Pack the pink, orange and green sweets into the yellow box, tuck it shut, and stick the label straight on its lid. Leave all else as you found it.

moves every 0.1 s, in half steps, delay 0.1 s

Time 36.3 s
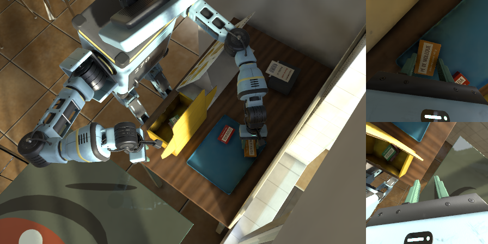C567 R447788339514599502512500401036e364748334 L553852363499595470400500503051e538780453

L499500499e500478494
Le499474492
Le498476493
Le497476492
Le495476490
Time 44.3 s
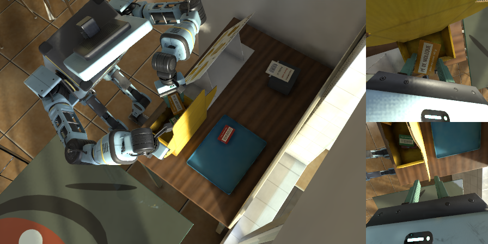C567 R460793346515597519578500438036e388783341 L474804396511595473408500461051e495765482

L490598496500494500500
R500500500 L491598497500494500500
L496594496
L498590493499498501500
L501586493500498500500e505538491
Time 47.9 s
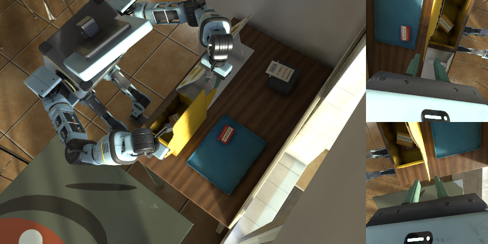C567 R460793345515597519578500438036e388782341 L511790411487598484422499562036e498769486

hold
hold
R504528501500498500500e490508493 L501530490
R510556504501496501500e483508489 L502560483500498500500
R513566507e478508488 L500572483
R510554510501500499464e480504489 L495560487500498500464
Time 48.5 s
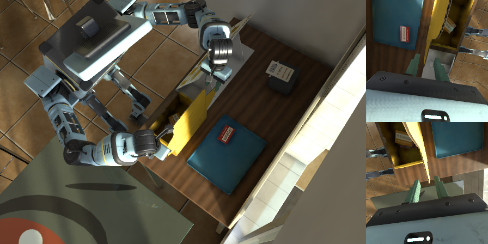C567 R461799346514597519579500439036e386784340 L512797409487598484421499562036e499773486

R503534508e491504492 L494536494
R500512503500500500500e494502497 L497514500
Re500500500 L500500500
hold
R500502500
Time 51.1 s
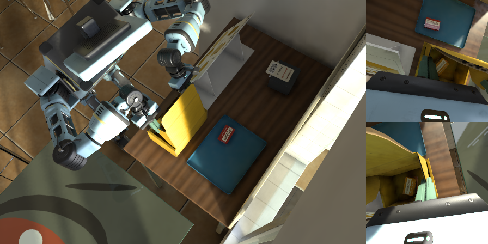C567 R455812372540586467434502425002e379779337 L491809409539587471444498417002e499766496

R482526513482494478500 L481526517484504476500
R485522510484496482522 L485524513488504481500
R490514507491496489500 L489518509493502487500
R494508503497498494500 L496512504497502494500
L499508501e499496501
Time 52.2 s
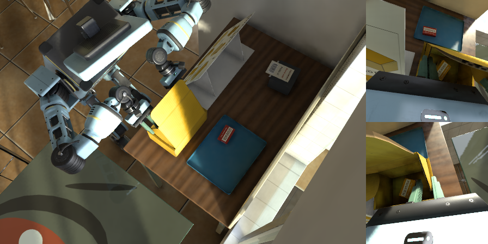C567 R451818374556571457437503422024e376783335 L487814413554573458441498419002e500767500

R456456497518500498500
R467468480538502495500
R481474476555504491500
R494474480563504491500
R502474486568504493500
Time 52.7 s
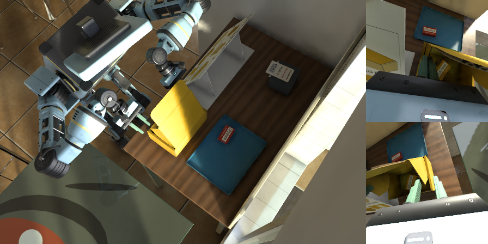C567 R442808373558577475436524427032e360783330 L487814413555573458441498419002e500767500

R505474489568506493500e442530489
R508474491568506495500e453526494
R511474491568506495500
R514474491568508498500
R514474494566508500500
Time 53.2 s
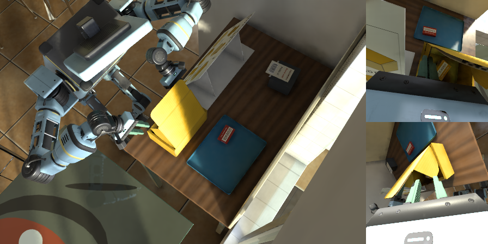C567 R443801370563575522436566460032e345792328 L487814413555573458441498419002e500767500

R514478497568506501500
R515478495568504501500
R514480497568504501500
R514480500568502501500
R513482501569500502500
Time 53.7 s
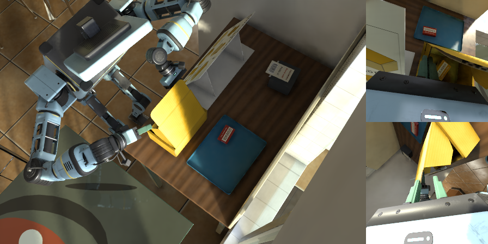C567 R447794369564548559435575510032e342801328 L487814413554573458441498419002e500767500

R509484503568498501500e500546506
R506486503568496501500
R503488503562494501500e507566513
R503496503540496502500e509552511
hold
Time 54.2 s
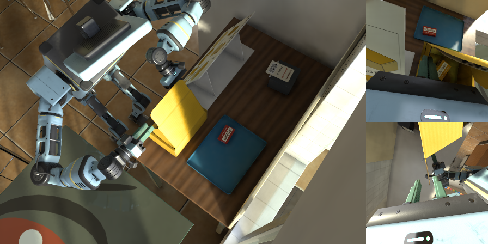C567 R449790369562505578433554550032e343816330 L487814413554573458441498419002e500767500

hold
hold
R500500500
hold
R503498511500500497500
R508498535497502494500e510516504
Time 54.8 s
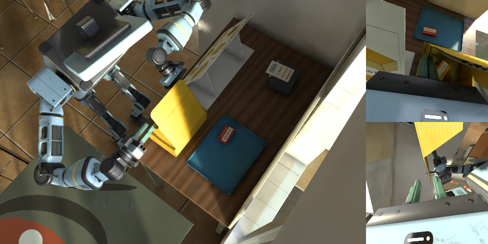C567 R449789369562500579432551553032e343818330 L487814413554573458441498419002e500767500

R517498546e520518505
R524498545e527510504
R522500532500500500468
R513502515
hold
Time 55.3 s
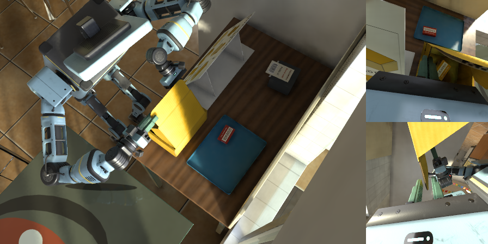C567 R454789379562500578434553553016e349821331 L487814413554573458441498419002e500767500

hold
hold
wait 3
L500504500503500503522
hold
hold
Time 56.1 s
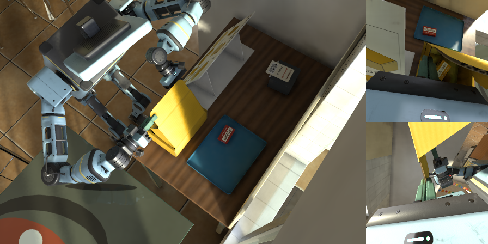C567 R454789379562499578434553553002e349821331 L487814413555573458441498419002e500767500

hold
hold
hold
L493488510
L482466530
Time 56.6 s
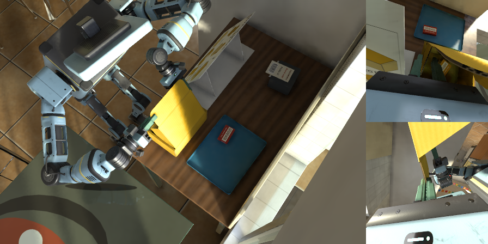C567 R454789379562499578434553553002e349821331 L487814413554574459441498419024e500767500

L481456543506508503540
L493464545517524502540
L500472541527540504540
L495476534534552508540
R497504503493500493500 L492476529538556509540
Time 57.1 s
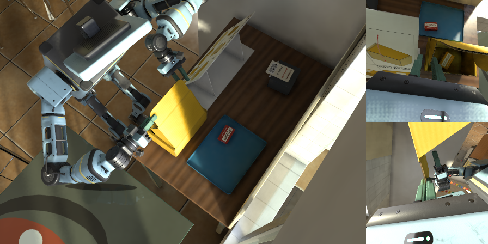C567 R454789379562499578434553553002e349821331 L484805423546579459428505430024e500764511

R490510507484500482500 L491476527540558507540e495492517
R483518512474500467500 L489474526538558506540
R479528516462500453500 L488470522536558506540
R479536516455500443500 L485464513533560509540
R481542515452500438500 L483460503530564512529
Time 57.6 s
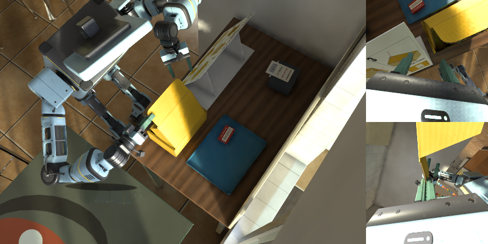C567 R451792382562500578449576541002e347826333 L481798431521594473403516481075e499763515

R486544512450500436500e485544519 L479456491526564513500
R489544509449500435500 L474450475523564514500
R492546506450500436500 L469450454520562514500
R496546504450500436500 L466452432519556515500e470474392
R501544499450500436500 L465464412517548514500e457476379
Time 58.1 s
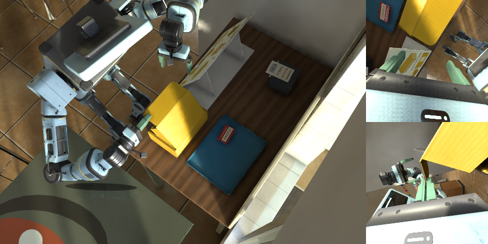C567 R446804385562499579503600499002e343839338 L475785426497600491409501541104e497760499

R507542496450500436500 L468482400516538512500e447484376
R508540494452502440500 L473510400513526512500e443490388
R510534493458502446500 L483540407512514511500e449506405
R510526493468500458500 L495568429510504507500
R506514497482502478500 L509592456510496504500e495536462
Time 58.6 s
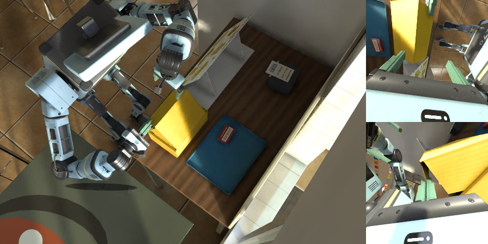C567 R448815384561499579554573459002e345850346 L467784401484598509427482566104e483757469

R496506504501502501500 L519606483509490503500e515536490
R485498513522500526500 L523610502509488503500e529542508
R478494518531500540500 L520586508506490503500e527538512
R476492519534500543500 L511542505
R481492515529500536500
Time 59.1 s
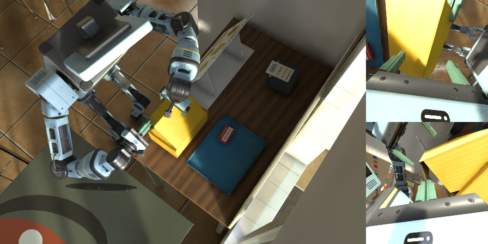C567 R446816386562500578548580463002e342850346 L471810397480597516424474559104e486767465

R486496509518498522500
R494498503509498511500
hold
hold
hold
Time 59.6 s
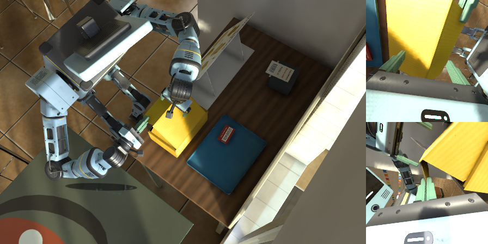C567 R443814388562499578531592476002e339848344 L471811397480597516423474559104e487768465

hold
hold
L499498501
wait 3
L496516499497502497500
L490530499497502494500
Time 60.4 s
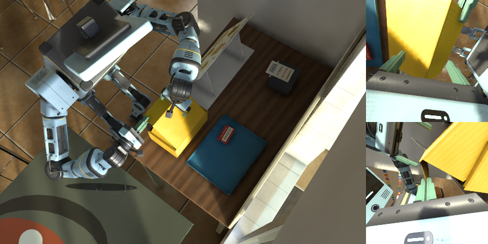C567 R443814388562499578531592476002e339848344 L471811397480597515423475559104e487767465

L492534500
R499500501500500500520 L493528502499500499500
L496518502
L499508501
hold
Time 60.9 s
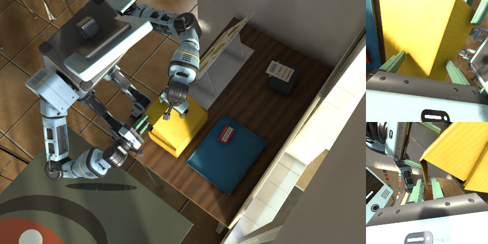C567 R443814388562499578531592476022e339847344 L469818397482597514423478560104e489770466

hold
hold
R482498469497498497500
R470494441490496493500
R488486437470490480500e514476483
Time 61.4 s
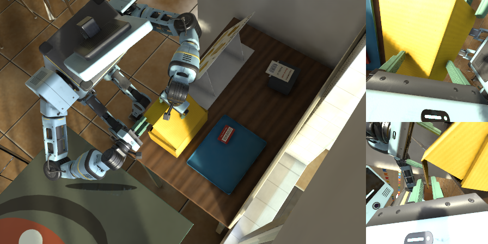C567 R440814384561500579533591475022e337847344 L469818398482597514423477560104e489770466

R517476444451482465500e562468476
R534474450445478459500e587464475
R540476452445478459500
R543482455444476458500
R546488461444474458500
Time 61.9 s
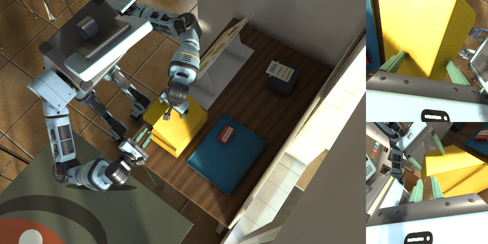C567 R446808369550519585565556449022e352839339 L469818398482597514423477560104e489770466

R550494465447472458500
R554500466447472458500
R559506470448470459500
R563512477448468459500
R566520483448464459500
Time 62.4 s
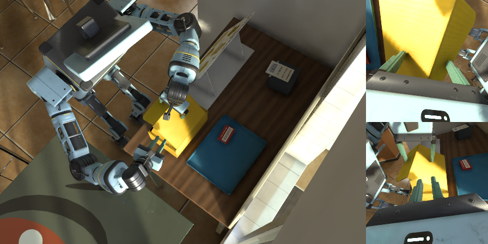C567 R460808360538543582591500458022e375826339 L469818398482597514423477560104e489770466

R569528485449462460500
R571536492451462462500
R572542497449460463540
R571552504451456467540
R568560512453452472540
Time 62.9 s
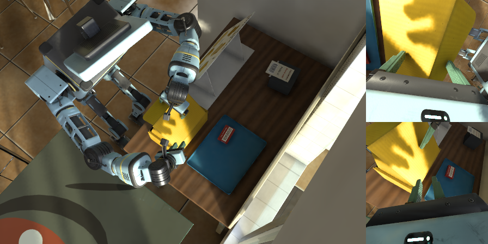C567 R479816358529566569590457504033e395811346 L469818398482597514423477560104e489770466

R561570522455446474540
R552576530457444479540
R527584542463440487535
R507584548469440495500
R499556533483462500500
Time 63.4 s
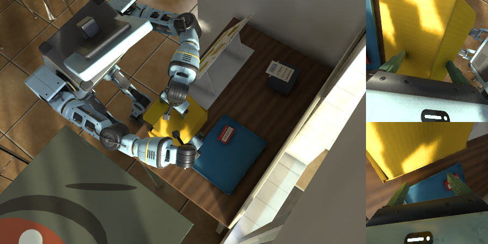C567 R490836366510585551563455563103e413802363 L469818398482597514423477560104e489770466

R500518511494486500500
R499502499
hold
hold
hold
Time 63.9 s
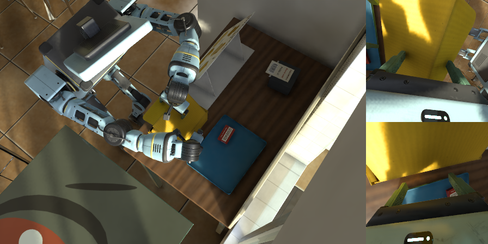C567 R490841369504588548555458572104e416802367 L469818398482597514423477560104e489770466

hold
R492510509500502500500 L501504499497502497500
R481518517500504500500e465548456 L503506497496502493497
R483514515 L504510496494500492500
R494504506 L506512494493500490496
L508514494491500489500
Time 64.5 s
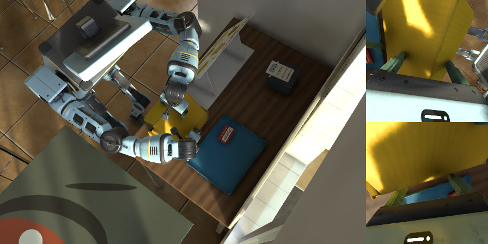C567 R487843371505588547556458572104e411809361 L469819397487599511423483561098e489769467

L510512493491500489495
L511512491494500492500
L511512491493500493494
L511512491494500494500
L512510490497500494494
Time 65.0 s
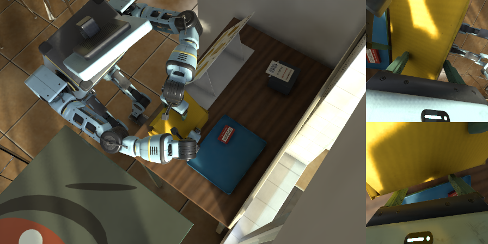C567 R488843371505588547556458571104e411809362 L472822395494600504422493562088e490769468

L512510490
L511508491
L508506494
hold
hold
